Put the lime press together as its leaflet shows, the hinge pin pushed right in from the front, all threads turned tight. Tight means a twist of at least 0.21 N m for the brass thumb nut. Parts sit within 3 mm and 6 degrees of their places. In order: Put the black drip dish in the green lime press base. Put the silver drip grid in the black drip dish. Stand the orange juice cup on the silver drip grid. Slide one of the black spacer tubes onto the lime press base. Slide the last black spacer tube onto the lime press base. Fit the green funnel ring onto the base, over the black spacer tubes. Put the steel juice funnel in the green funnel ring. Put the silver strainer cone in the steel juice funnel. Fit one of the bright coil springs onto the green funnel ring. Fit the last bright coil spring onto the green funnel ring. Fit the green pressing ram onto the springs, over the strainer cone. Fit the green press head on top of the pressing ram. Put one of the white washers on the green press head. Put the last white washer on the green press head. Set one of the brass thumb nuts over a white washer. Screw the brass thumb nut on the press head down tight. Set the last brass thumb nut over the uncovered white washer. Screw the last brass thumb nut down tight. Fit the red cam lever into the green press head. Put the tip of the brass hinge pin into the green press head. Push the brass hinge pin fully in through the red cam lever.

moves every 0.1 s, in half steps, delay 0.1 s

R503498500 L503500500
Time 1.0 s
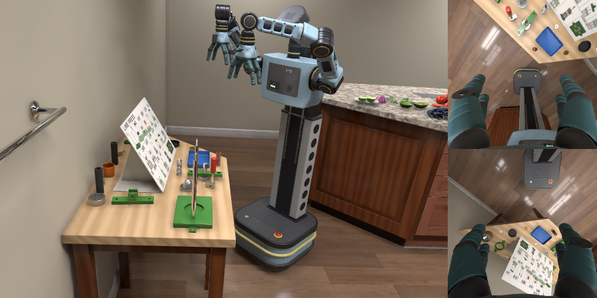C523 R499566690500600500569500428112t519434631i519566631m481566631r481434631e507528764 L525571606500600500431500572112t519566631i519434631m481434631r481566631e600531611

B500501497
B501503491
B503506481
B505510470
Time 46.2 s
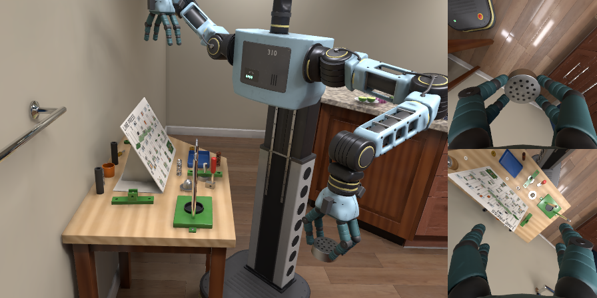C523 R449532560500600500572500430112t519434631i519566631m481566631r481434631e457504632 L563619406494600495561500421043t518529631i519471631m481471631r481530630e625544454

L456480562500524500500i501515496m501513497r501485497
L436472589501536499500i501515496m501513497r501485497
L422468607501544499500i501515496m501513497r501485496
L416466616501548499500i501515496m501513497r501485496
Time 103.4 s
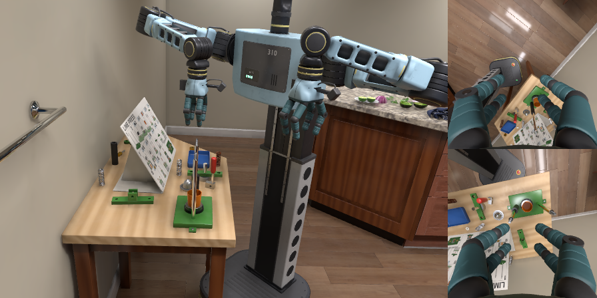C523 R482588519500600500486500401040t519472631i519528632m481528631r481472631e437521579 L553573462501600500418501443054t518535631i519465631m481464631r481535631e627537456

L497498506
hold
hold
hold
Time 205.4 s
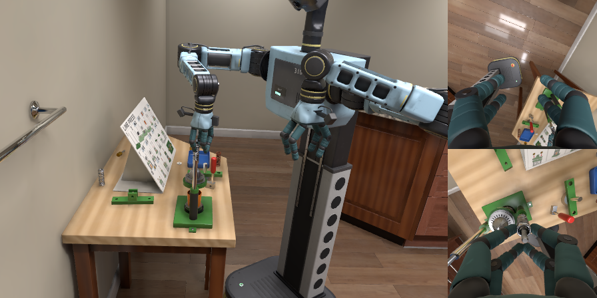C523 R487617525498600505531496595017t518485630i519519631m481507631r481496631e470552596 L556585457501600500406501465054t518535631i519465631m481464631r481535631e625550432

R500530506t500501500i500497499m500497499r500503499
Rt500499500i500501500m500501500r500499500
Rt500497500i500504500m500503500r500497500
Rt500496499i500506500m500505499r500495499
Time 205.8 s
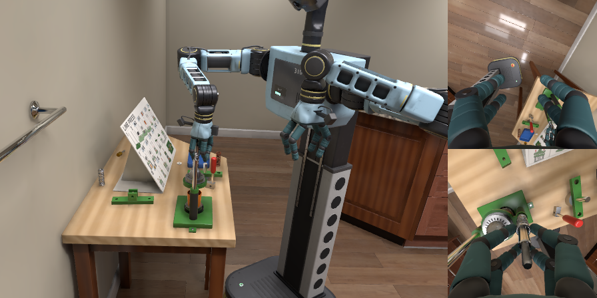C523 R487624525498600505531495595019t518484631i519519631m481508631r481495631e470555596 L556585457501600500406501465054t518535631i519465631m481464631r481535631e625550432

Rt500488500i500512500m500516500r500481500
Rt500491500i500507500m500515500r500482500
Rt500496501i500501500
hold
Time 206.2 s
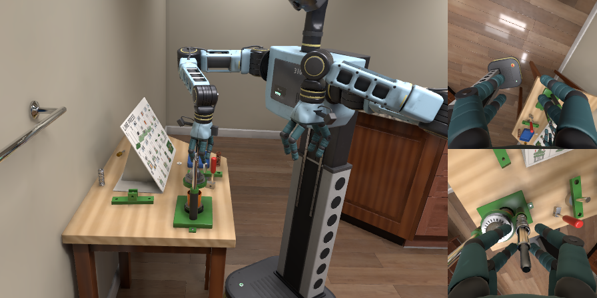C523 R487624526498600505531496595038t518474631i519528631m481520631r481481631e470555596 L556585457501600500406501465054t518535631i519465631m481464631r481535631e625550432

hold
hold
hold
R501464501496500501500
R501428501490500501500
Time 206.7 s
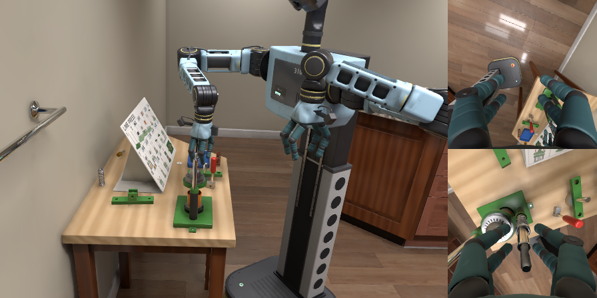C523 R487624526498600505531496595036t518474631i519526631m481525631r481475631e470555596 L556585457501600500406501465054t518535631i519465631m481464631r481535631e625550432

R501388501e500450524
R501368504493500498500e502442526
R501354504496500496500e505438512
R500358503e507440507
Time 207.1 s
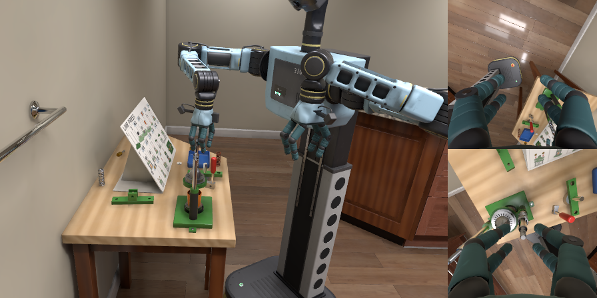C523 R487611526497600501531500595036t518474631i519526631m481525631r481475631e470549599 L556585457501600500406501465054t518535631i519465631m481464631r481535631e625550432

R501394501e504460504
R501438501e503476500
hold
hold
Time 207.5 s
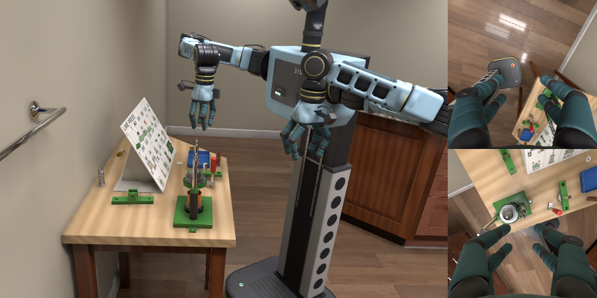C523 R487593526499600499531501595036t518474631i519526631m481525631r481475631e471542601 L556585457501600500406501465054t518535631i519465631m481464631r481535631e625550432

hold
hold
B500500501
B504497510
B511492527
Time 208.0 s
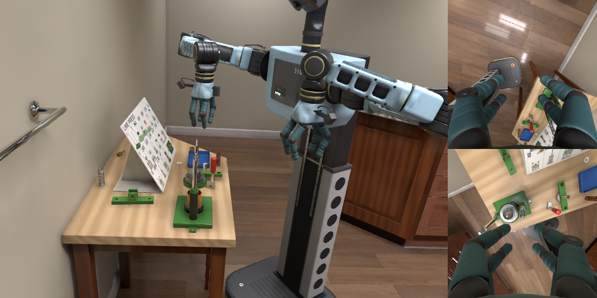C523 R487592526499600500531500595036t518474631i519526631m481525631r481475631e471541600 L556585457501600500406501465054t518535631i519465631m481464631r481535631e625550432

B518487545
B523485558
B525483563
B524484561
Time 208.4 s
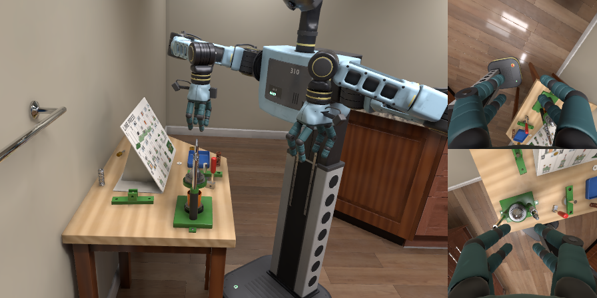C523 R484592515499600500521500598036t518474631i519526631m481525631r481475631e459541588 L560585455501600500411501455054t518535631i519465631m481464631r481535631e631550438

B520486552
R507496505 B514490536
B507495517
hold
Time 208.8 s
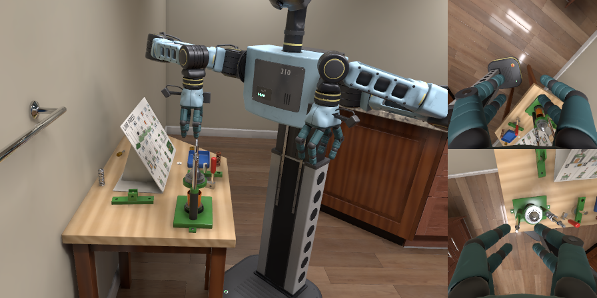C523 R480592501500600500506500600036t518474631i519526631m481525631r481475631e446541569 L564585452501600500419501442054t518535631i519465631m481464631r481535631e638550446

hold
hold
hold
hold
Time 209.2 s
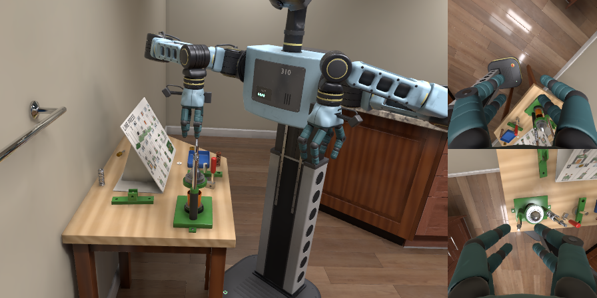C523 R481592501499600500505500600036t518474631i519526631m481525631r481475631e445541568 L565585453500600500419500441054t518535631i519465631m481464631r481535631e638550447

hold
hold
hold
R474500522500518500500t500498500i500502500m500503500r500497500
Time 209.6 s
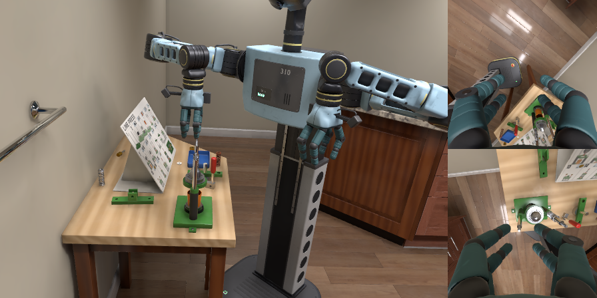C523 R480592500500600500505500600036t518474631i519526631m481525631r481475631e445541568 L565585452501600500419501441054t518535631i519465631m481464631r481535631e638550447

R443500542500538500500
R411500563500558500500
R392500578500570500500
R383500586500578500500
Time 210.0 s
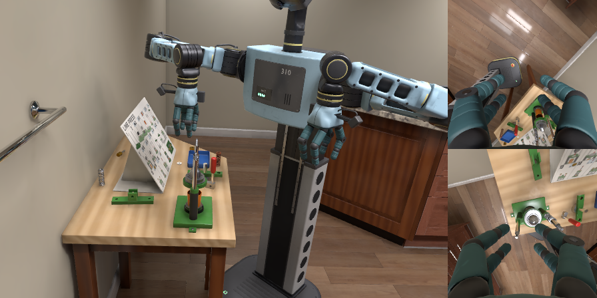C523 R474592505500600500520500598039t518473631i519528631m481528631r481472631e444542575 L565585452501600500419501441054t518535631i519465631m481464631r481535631e638550447

R380500589500580500500
R379500587501582501500
R381500586501582501500
R379502587501582501500
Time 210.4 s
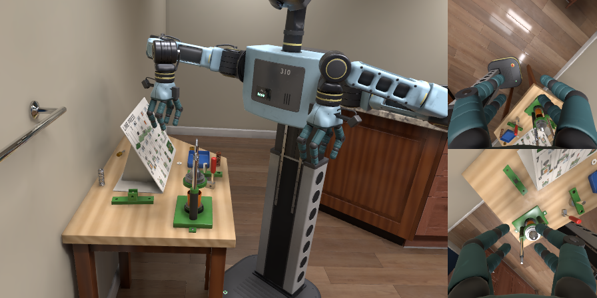C523 R456592518500600499558501581039t518472631i519528631m481528631r481472631e444545593 L565585453501600500419501441054t518535631i519465631m481464631r481535631e638550447

R379502587501582501500
R378500589501582501500
R379500587501582501500
R378500586501582501500
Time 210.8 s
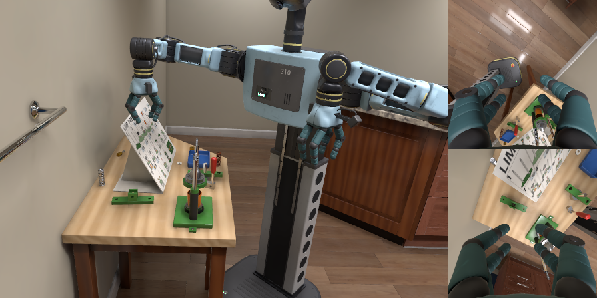C523 R437592531500600499587500549039t518472631i519528631m481528631r481472631e447547606 L565585453501600500419501441054t518535631i519465631m481464631r481535631e638550447

R378504586501582501500
R379510584501580501500
R382518584501580501500e512500519
R394530576501576501500
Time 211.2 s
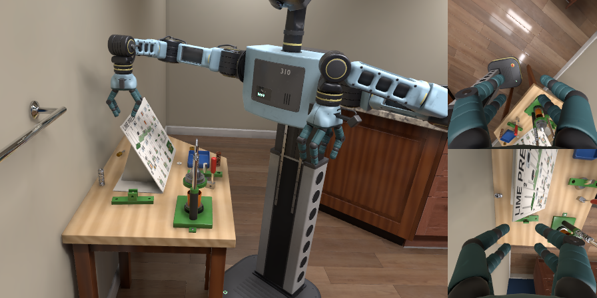C523 R418593544501600500600499507039t518472631i519528631m481528631r481472631e449549613 L565585453501600500419501441054t518535631i519465631m481464631r481535631e638550447

R408544566500570503500
R430562551500564503500
R449578536500558503500
R469594523501544501500
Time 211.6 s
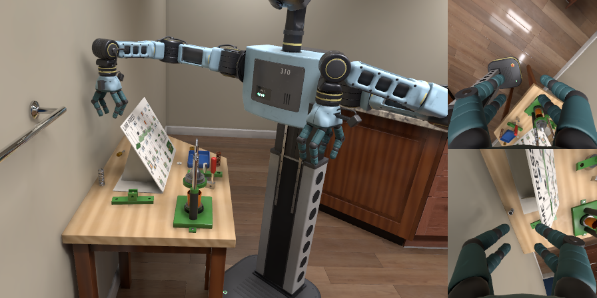C523 R402599554501600499595499468039t518472631i519528631m481528631r481472631e450549614 L564585453501600500419501441054t518535631i519465631m481464631r481535631e638550447

R484606512501528501500
R496606504
R501602501500506503500
R503598500
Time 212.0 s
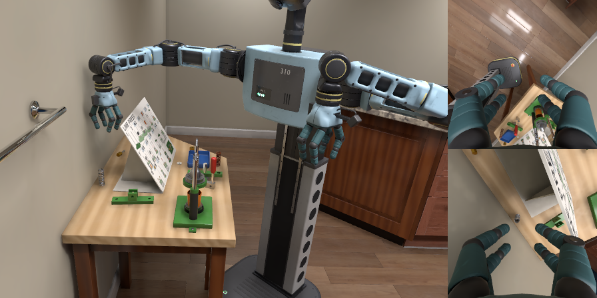C523 R398615557501600500587499450039t518472631i519528631m481528631r481472631e449552613 L564585453501600500419501441054t518535631i519465631m481464631r481535631e638550447

R503596500499502501500
R501594501499510501500
R500590500499520501500
R496582501499536501500
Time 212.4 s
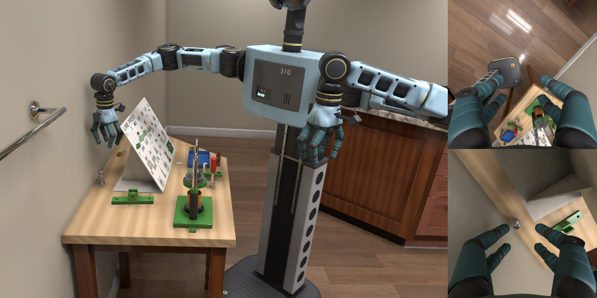C523 R398630557501600500586499449039t518472631i519528631m481528631r481472631e449555611 L565585453501600500419501441054t518535631i519465631m481464631r481535631e638550447

R492572500499548501500
R484560501500554503500
R482550501501554501500e489512464
R483536502501544501500
